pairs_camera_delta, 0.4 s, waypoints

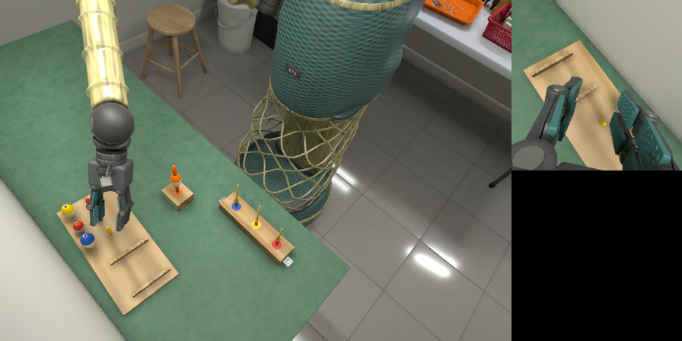R -342 109 818, -19 90 40, -98 -20 -1, 48. Base. Camera 1735, 13 -55 -82

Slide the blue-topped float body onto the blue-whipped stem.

position x=-81 y=+40 z=+13 rotation rx=-0.8 ry=+0.2 rz=+0.8 | base forward=+0 left=+0 turn_left=+0.0
